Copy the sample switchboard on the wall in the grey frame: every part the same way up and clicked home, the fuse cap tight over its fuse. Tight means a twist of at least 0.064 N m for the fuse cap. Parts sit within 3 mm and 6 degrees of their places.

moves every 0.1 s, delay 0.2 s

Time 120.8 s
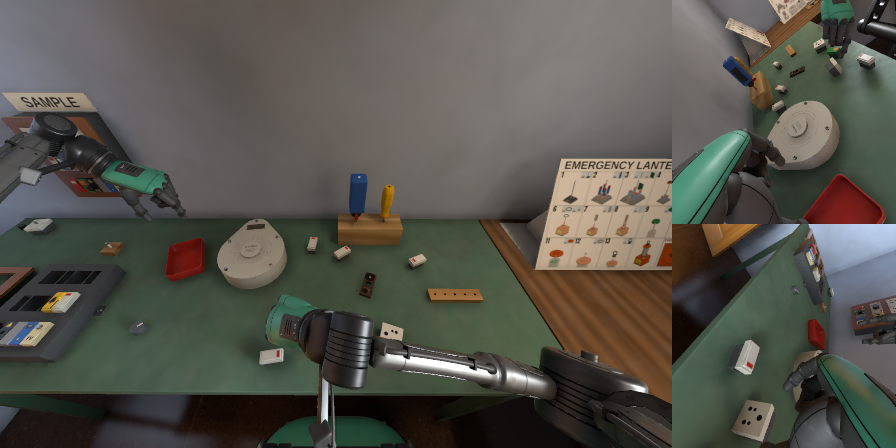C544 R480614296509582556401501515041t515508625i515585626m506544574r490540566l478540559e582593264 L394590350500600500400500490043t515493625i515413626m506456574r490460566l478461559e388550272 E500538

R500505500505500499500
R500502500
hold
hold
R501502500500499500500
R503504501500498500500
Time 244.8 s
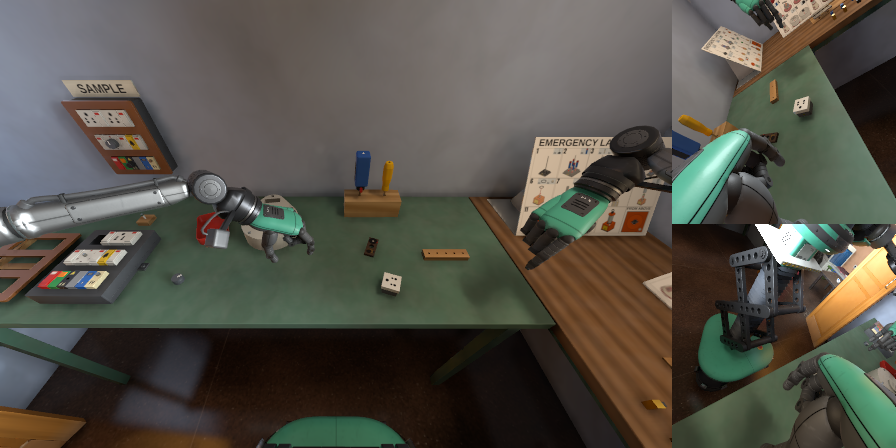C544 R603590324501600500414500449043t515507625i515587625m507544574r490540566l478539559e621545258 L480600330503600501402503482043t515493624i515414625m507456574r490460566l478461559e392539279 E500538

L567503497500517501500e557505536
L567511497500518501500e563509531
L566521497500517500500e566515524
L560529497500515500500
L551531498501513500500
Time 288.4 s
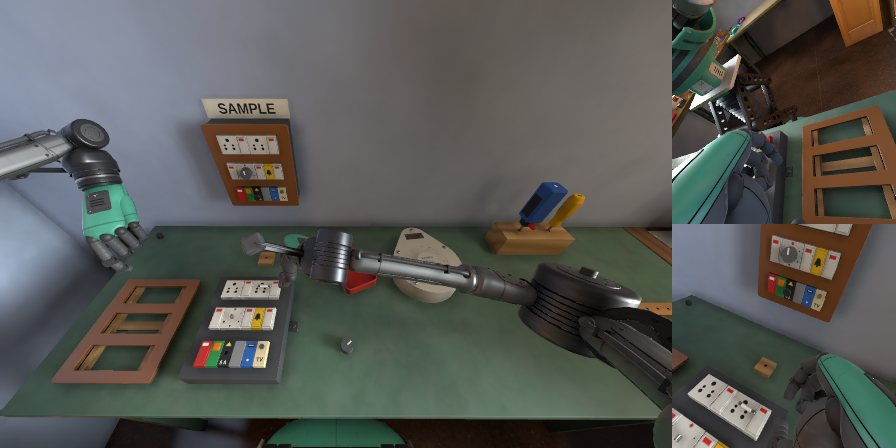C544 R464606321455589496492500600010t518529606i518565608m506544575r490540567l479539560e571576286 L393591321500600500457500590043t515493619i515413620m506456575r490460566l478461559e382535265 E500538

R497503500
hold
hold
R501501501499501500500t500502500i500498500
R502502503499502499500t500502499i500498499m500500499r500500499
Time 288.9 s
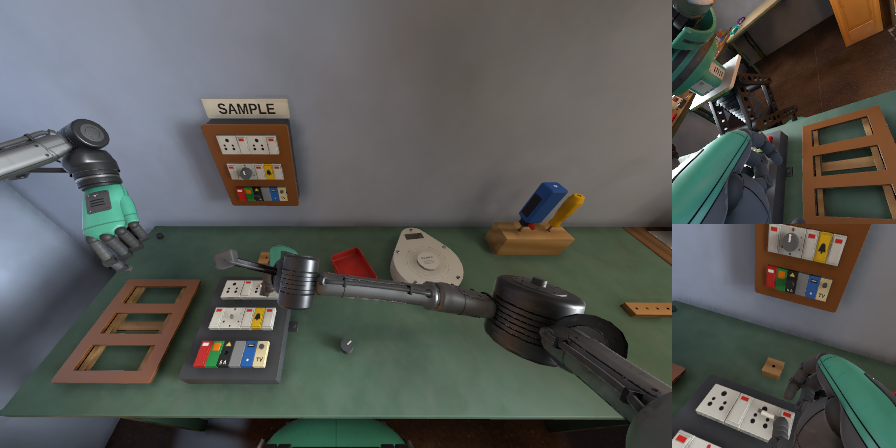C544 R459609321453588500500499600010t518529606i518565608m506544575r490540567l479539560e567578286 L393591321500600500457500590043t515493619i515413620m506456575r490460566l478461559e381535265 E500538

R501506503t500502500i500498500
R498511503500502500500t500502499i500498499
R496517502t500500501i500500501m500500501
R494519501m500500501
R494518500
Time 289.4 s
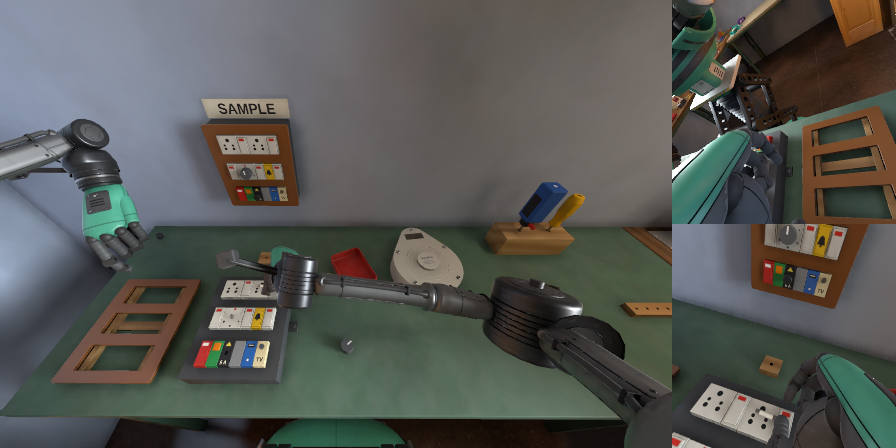C544 R459613322453588501503501600007t518531606i518563607m506544574r490540566l479539560e566580285 L393591321500600500457500590043t515493619i515413620m506456575r490460566l478461559e381535265 E500538

R494516500
R496511500
R498507500i500500499
Re499498502
hold
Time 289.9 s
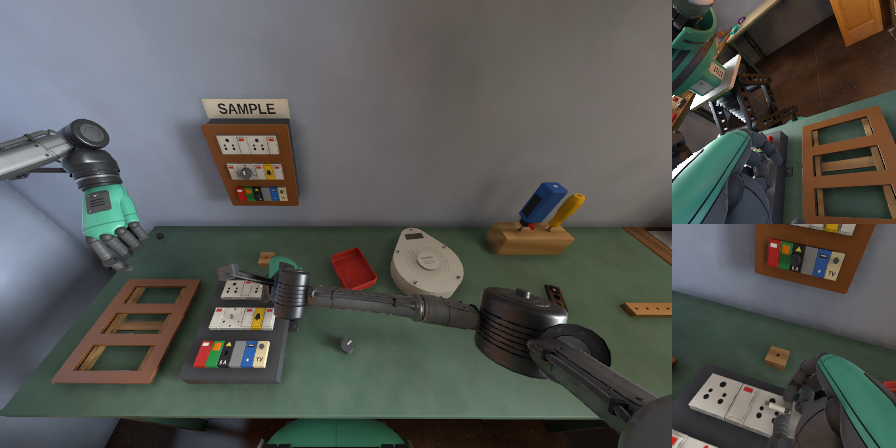C544 R457621322454589501503501600008t518531607i518563608m506544574r490540566l479539560e563582283 L393591321500600500457500590043t515493619i515413620m506456575r490460566l478461559e381535265 E500538

R500499500
hold
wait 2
R500501500
R500502500
hold
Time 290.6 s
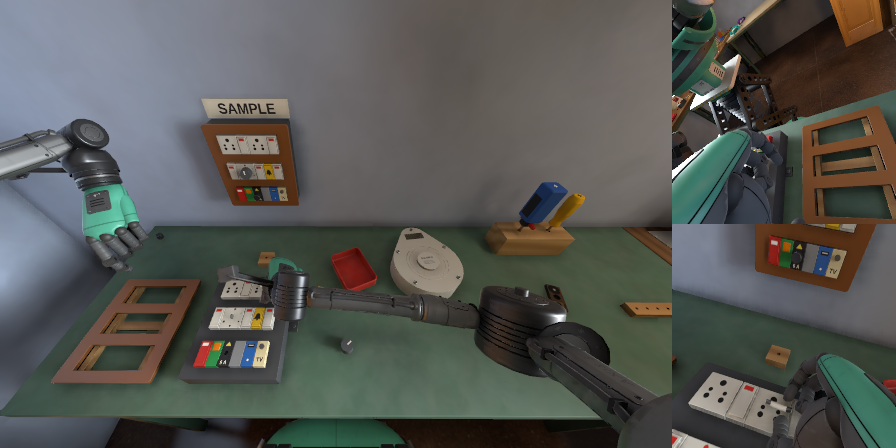C544 R456621322453588501503500600008t518530607i518563607m506544574r490540566l479539560e563582284 L393591321500600500457500590043t515493619i515413620m506456575r490460566l478461559e381535265 E500538

hold
Rt499505500i500496501
hold
Rt500504500i501495500
Rt500502500i501494500
hold
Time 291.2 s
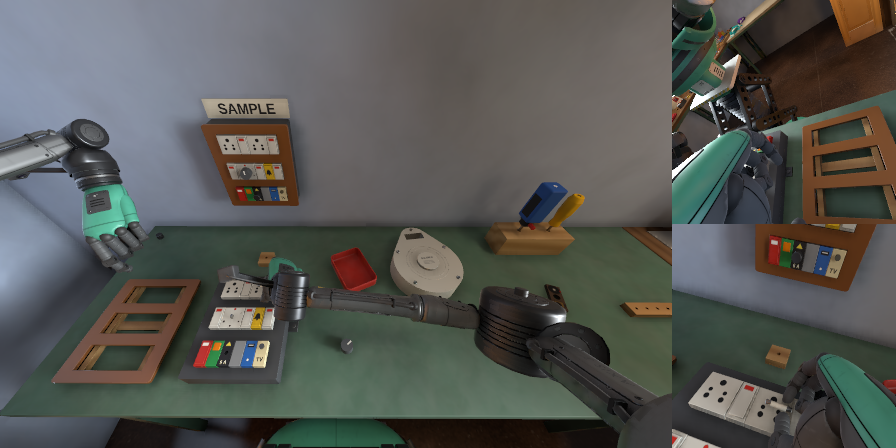C544 R456621322453588501503500600002t517535607i518560608m506544574r490540566l479539560e563582284 L393591321500600500457500590043t515493619i515413620m506456575r490460566l478461559e381535265 E500538

Rt500501500i500495500
Rt500502500i500495500
Rt500502500
Rt500503500i500499500
Rt500501499i500498499m500500499
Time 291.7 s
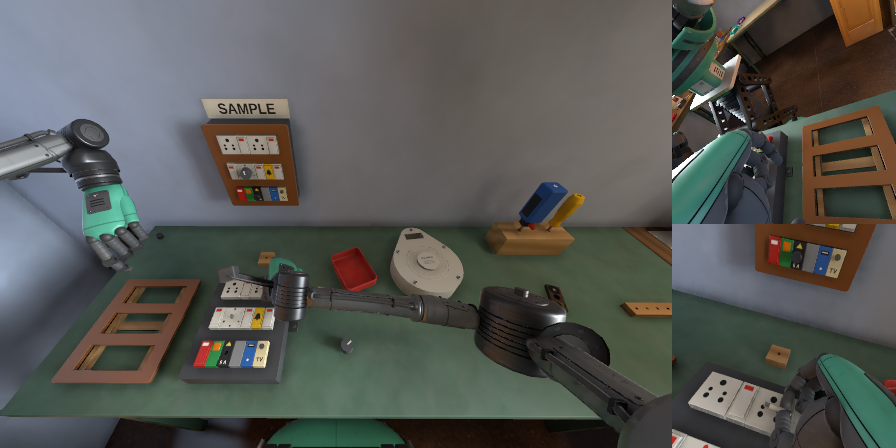C544 R456622322453588501503500600000t518537607i519553608m506544574r490540566l479539560e563582284 L393591321500600500457500590043t515493619i515413620m506456575r490460566l478461559e381535265 E500538

Rt500502498i501496497m500500497r500500497l500500497
hold
Rt500504498i501495498m500500497r500500497
Rm500500497r500500497l501500498
Rm500500497l501501498
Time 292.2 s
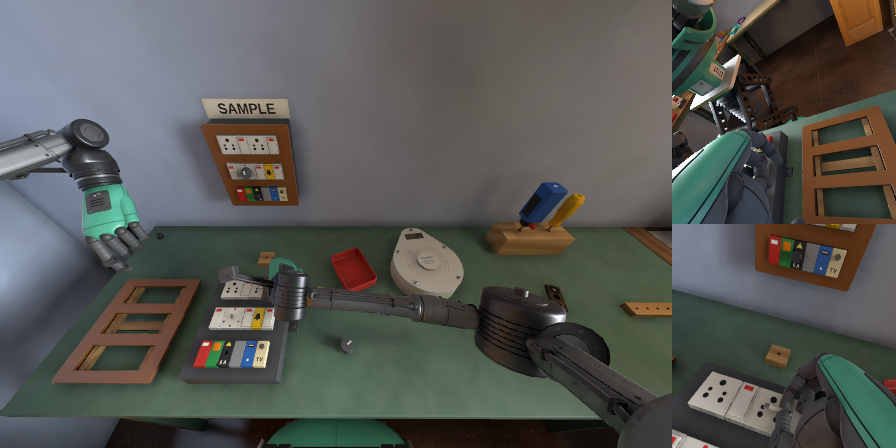C544 R456622322453589501503500600000t518536606i519553608m506544571r490540563l479539557e563582284 L393591321500600500457500590043t515493619i515413620m506456575r490460566l478461559e381535265 E500538

Rm500500497r500500497l500501498
Rm500500497l500500498
hold
Rm500500497r500501498l500501498
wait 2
Rm500501499r499501499
hold
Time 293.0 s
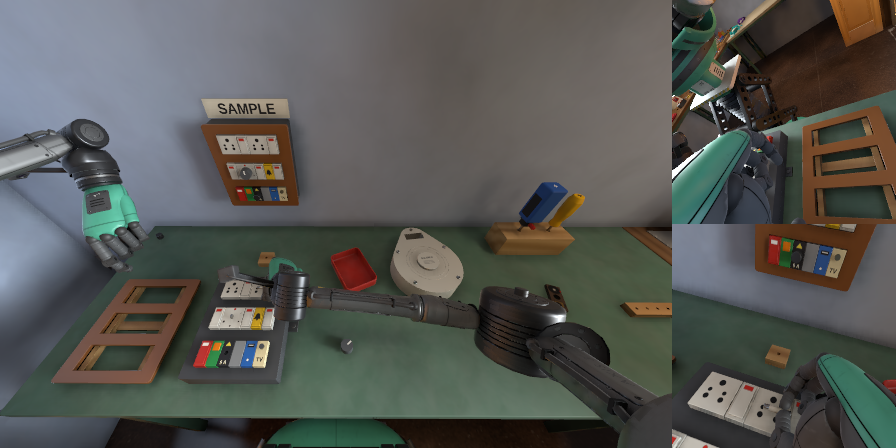C544 R456622322453588501503500600000t518536606i519552608m507545564r490542557l478541552e563582284 L393591321500600500457500590043t515493619i515413620m506456575r490460566l478461559e381535265 E500538

hold
R500499499
R500497499
R499495500t501504499i501496498r500501500
R497494501t500503499i500498498m500500502r500500501l500500501
R493496500m500499503r500500502
R489498499l501499502
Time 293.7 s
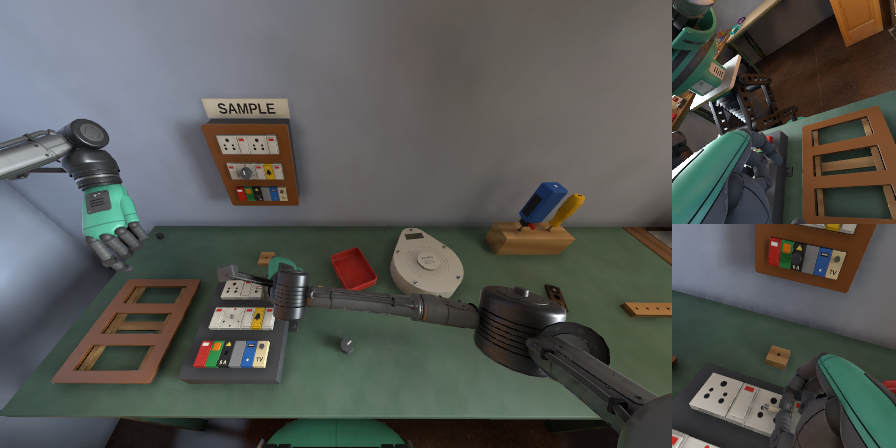C544 R456620322453588501503501600000t518536607i519552608m507545564r490542558l478541553e563581284 L393590321500600500457500590043t515493619i515413620m506456575r490460566l478461559e381535265 E500538

R485500499
R483500500
R486500500
R489500500
R494501499
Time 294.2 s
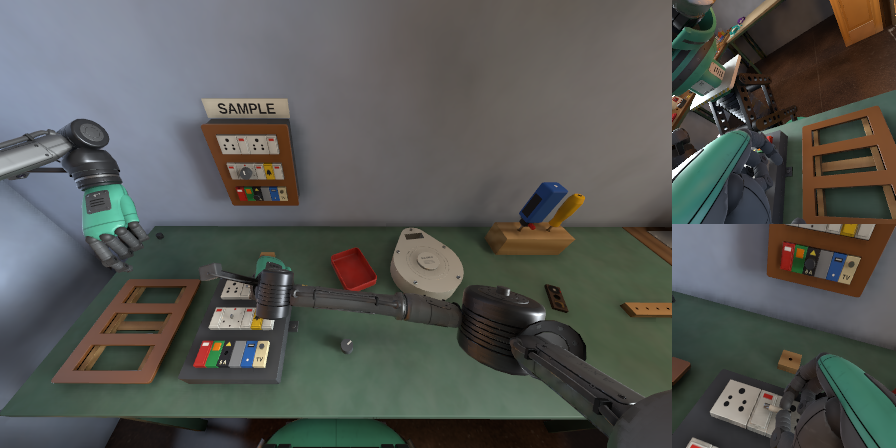C544 R449620322454589501503501600000t517537607i519553608m507544567r490542560l479540554e556582284 L393591321500600500457500590043t515493619i515413620m506456574r490460566l478461559e381535265 E500538

R498501499
R499501500
hold
hold
hold
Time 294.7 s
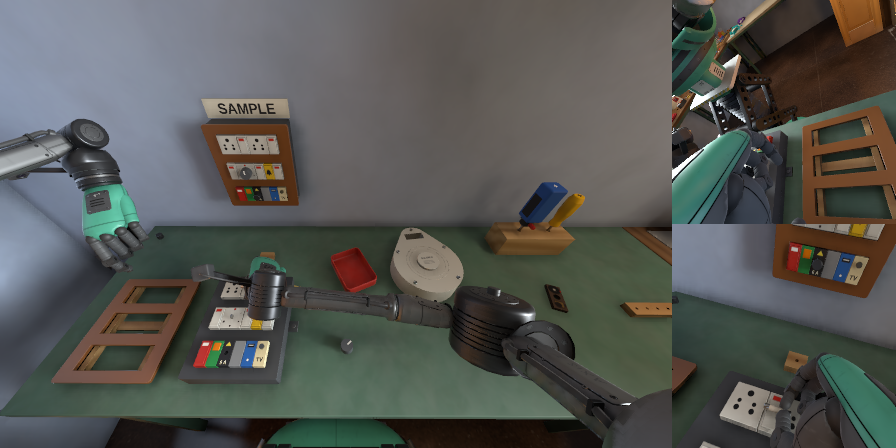C544 R447621322453589501503501600000t517537607i519553608m507544567r490542560l479540554e554582284 L393591321500600500457500590043t515493619i515413620m506456575r490460566l478461559e381535265 E500538

R501500499
hold
hold
hold
R500501500
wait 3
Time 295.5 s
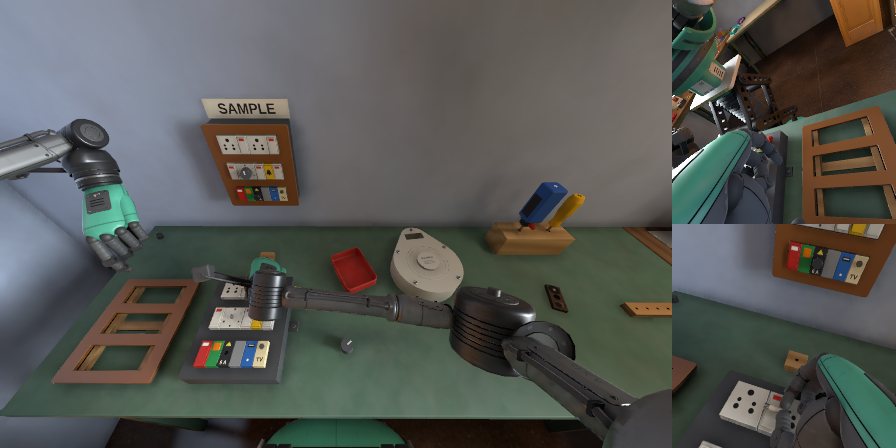C544 R447621322453589501503501600000t517537606i519553608m507544567r490542560l479540554e554582284 L393591321500600500457500590043t515493619i515413620m506456575r490460566l478461559e381535265 E500538

Rt500501499i500498499
Rt500499500i500499500
Ri500501500
Rt500498500i500502500
Rt500497500i500503500
Rt500497500i499503500
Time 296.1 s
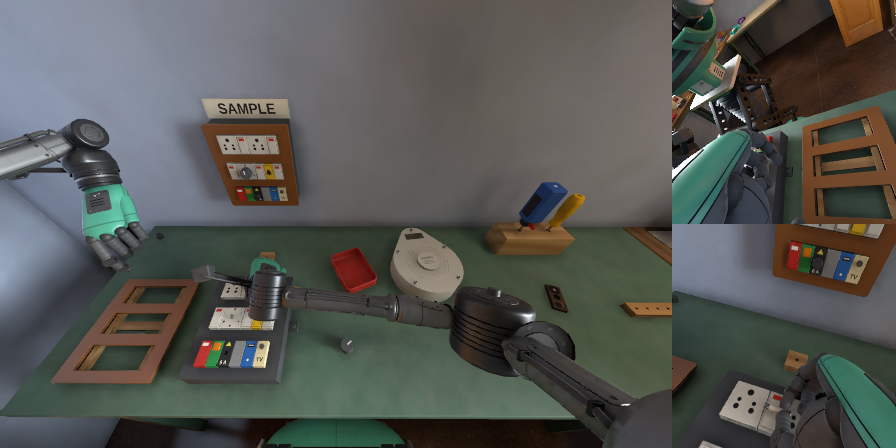C544 R447621322453589501503501600000t517536606i519554608m507544567r490542560l479540554e554582284 L393591321500600500457500590043t515493619i515413620m506456575r490460566l478461559e381535265 E500538

Rt500495500i499508500m500500502r500500502l500500502
Rt500498500r500498503
Rm500500502r500498503
Rm500500505r500499503l500500502
Rm500500505
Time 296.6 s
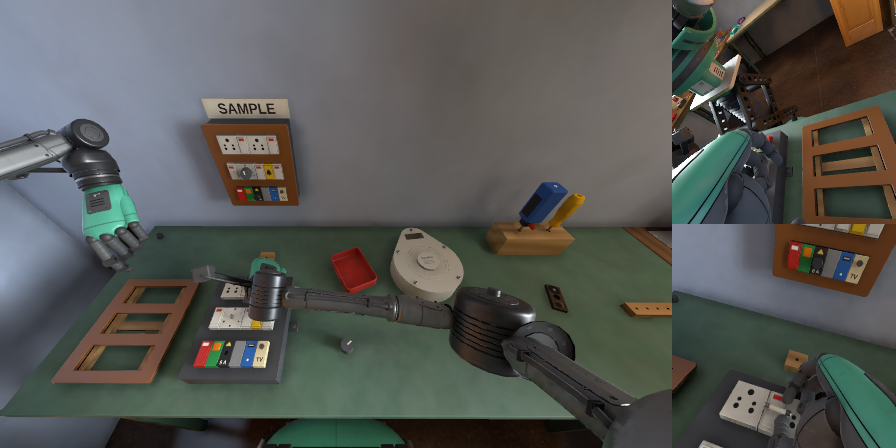C544 R447621322453589501503501600006t517531606i518562608m507544569r490540562l478540556e554582284 L393591321500600500457500590043t515493619i515413620m506456575r490460566l478461559e381535265 E500538

Rr500500502l500500502
Rr500500502
hold
Rl501499501
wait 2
R502500500
hold
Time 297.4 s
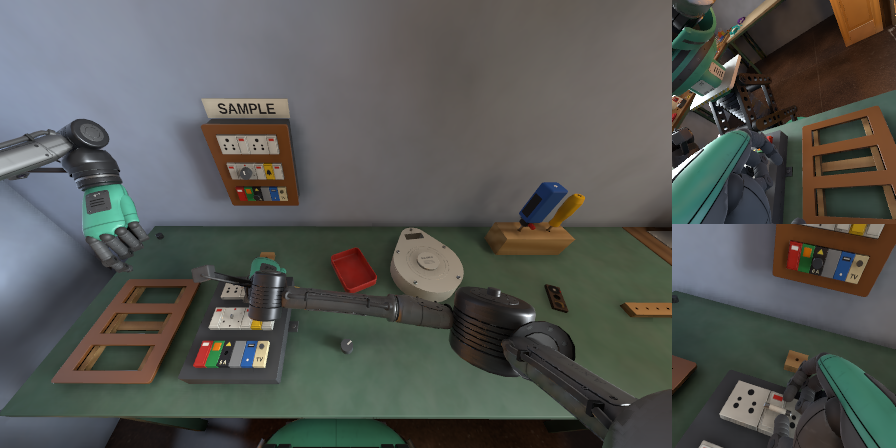C544 R447621322453589501503501600006t517532606i518563608m507544574r490540566l479539559e554582284 L393591321500600500457500590043t515493619i515413620m506456575r490460566l478461559e381535265 E500538

R502501500
R501502500
R501502500
hold
hold
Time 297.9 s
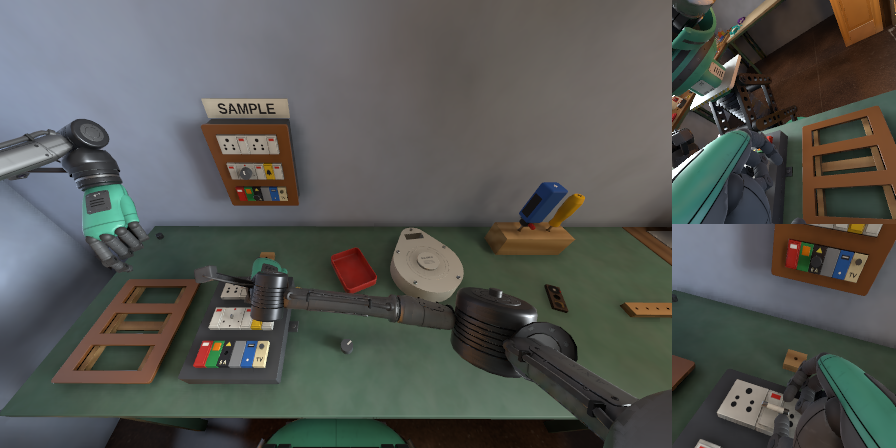C544 R448622322453588501503501600006t517532606i518562608m507544574r490540566l479539559e555582284 L393591321500600500457500590043t515493619i515413620m506456575r490460566l478461559e381535265 E500538

Rt500505500i500495500
hold
Ri500495500
Ri501495500
Rt500501500i501495500
Rt500501500i501495500
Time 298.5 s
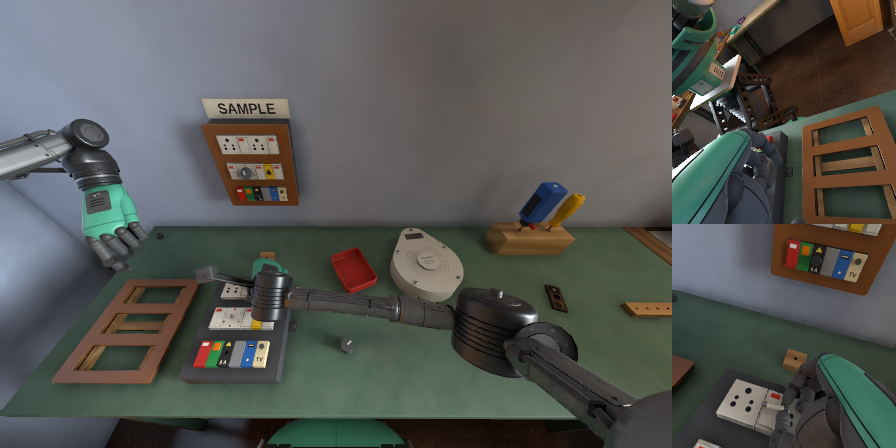C544 R448622322453588501503501600000t517536606i518557608m507544574r490540566l479539559e555583284 L393591321500600500457500590043t515493619i515413620m506456575r490460566l478461559e381535265 E500538

Rt500498500i500499500
Rt500501498i500498498m500500499r500501499l500500499
Rt500502498m500500497r500500497l500500497
Rt500504498i500497498
Rm500500497r500500497l501500497
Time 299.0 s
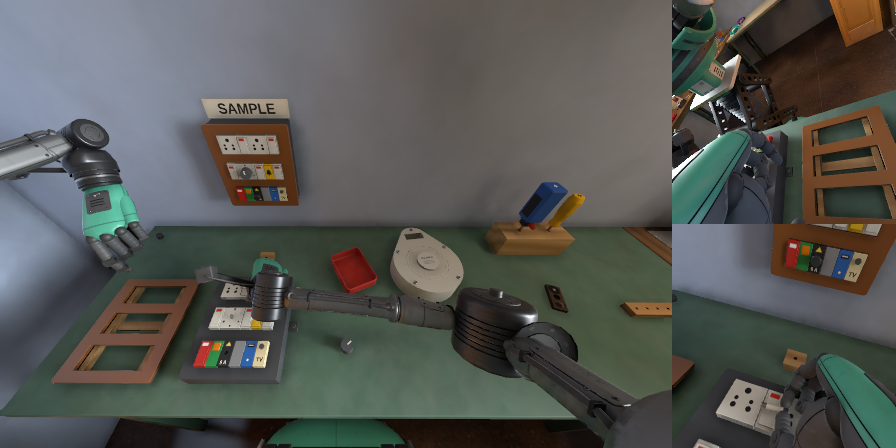C544 R448622322454589501503501600000t517536606i519554607m507544572r490540565l479539558e555583284 L393591321500600500457500590043t515493619i515413620m506456575r490460566l478461559e381535265 E500538

Rm500500497r500500497l501501498
Rt501503499m500500497l501501498
Rm500500497r500500497l500500498
Rm500500497l500500498
Rm500500497r500501498
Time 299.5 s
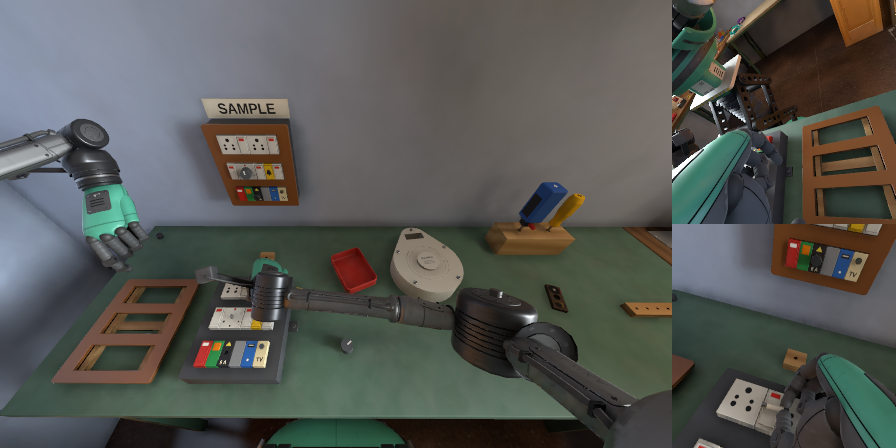C544 R448622322453589501503501600000t518537606i519553607m507544568r490540560l479540554e555583284 L393591321500600500457500590043t515493619i515413620m506456575r490460566l478461559e381535265 E500538

hold
Rm500501499r500501499l500501499
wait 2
R500497500r500501499e500496503
R500493500
R500488500
R501486500
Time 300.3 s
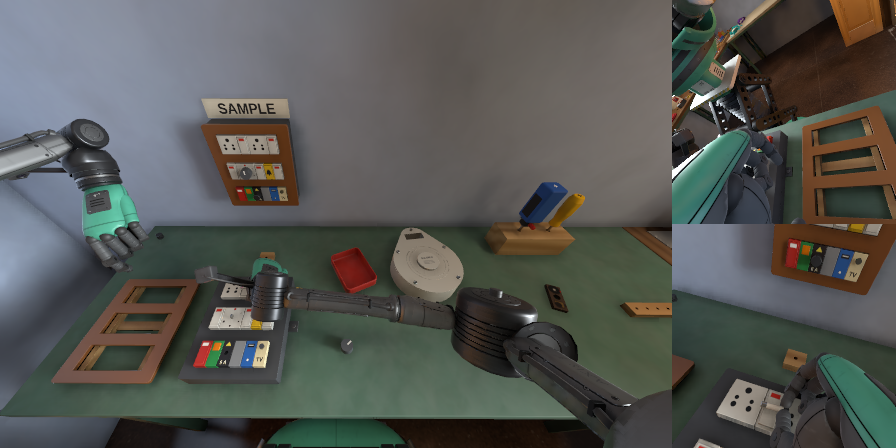C544 R448621322453588501503501600000t518537606i519553607m507545565r490541558l478541552e555582284 L393591321500600500456500590043t515493619i515413620m506456575r490460566l478461559e381535265 E500538

R500488500502498499500
R500492500505496498500
R500492500507493497500
R500489500509491496500
R500487500511489496500
